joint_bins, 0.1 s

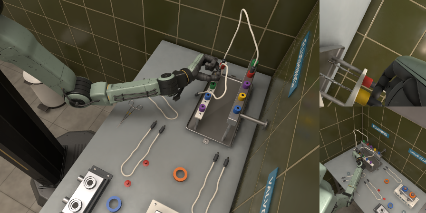R joints 2 19 83 61 -39 -142, 825 82 1004, 98 -10 -18, 10 99 3, 4, tips 17 40 127, 24 72 131, 8 54 76, -14 52 67. Torso joints 678. Base. Camera 522 -583 1770, 4 55 -83, 100 -7 0

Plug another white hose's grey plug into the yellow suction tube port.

128 128 128 128 128 128 32 129 127 128 128 128 128 128 128 130 128 127 130 128 128 128 128
